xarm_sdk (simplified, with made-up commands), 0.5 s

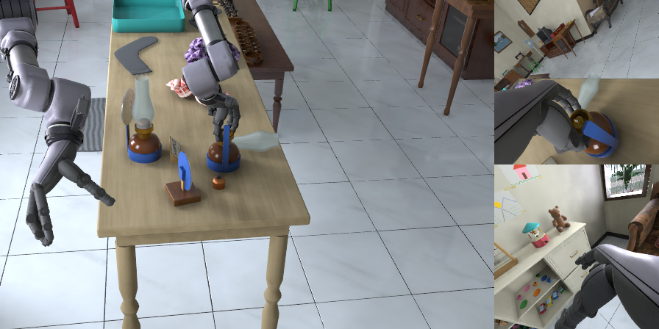R 521 -188 266, 70 36 -62, 32 -93 -17, 96, tips 15 -12 123, 26 105 124, 5 106 125, -16 106 122, -40 102 103. L 65 268 102, 0 0 -100, 59 -81 0, 46, tips 15 -15 125, 23 -77 125, 5 -77 125, -11 -40 66, -27 -38 59. Base. Camera 1334 -275 889, -76 37 -54, 40 91 6
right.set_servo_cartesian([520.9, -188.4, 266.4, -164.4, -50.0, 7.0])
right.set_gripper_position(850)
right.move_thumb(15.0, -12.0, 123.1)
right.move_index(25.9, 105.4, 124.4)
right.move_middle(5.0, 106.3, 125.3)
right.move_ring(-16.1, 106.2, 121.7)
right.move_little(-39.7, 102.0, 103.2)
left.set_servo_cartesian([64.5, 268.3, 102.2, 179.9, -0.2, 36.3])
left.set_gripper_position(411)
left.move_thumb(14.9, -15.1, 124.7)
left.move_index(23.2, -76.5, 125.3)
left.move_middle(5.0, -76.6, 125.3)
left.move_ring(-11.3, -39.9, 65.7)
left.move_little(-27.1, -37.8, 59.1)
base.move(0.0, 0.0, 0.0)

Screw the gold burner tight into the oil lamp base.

right.set_servo_cartesian([521.1, -188.5, 266.4, -164.4, -50.0, 7.0])
left.set_servo_cartesian([64.8, 268.2, 97.0, 179.9, -0.2, 10.2])
left.set_gripper_position(254)
left.move_thumb(16.5, -38.3, 120.0)
left.move_index(22.1, -65.8, 123.3)
left.move_middle(5.0, -67.1, 122.3)
left.move_ring(-11.3, -39.9, 61.3)
left.move_little(-27.1, -37.8, 55.8)
